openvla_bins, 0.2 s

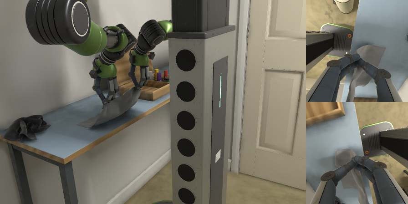R -59 -71 1186, -2 93 38, 76 26 -59, 0, tips 0 -10 145, 12 1 145, -12 2 147. L -172 -9 1025, -3 93 37, -90 -19 40, 0, tips 0 6 145, 12 -1 145, -12 -5 147. Base. Camera 443, -4 -94 -33

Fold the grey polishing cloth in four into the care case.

132 129 124 127 127 126 0 128 128 128 128 128 128 128 128 128 132 129 124 126 129 127 0 128 128 128 128 128 128 128 128 128 128 128 128
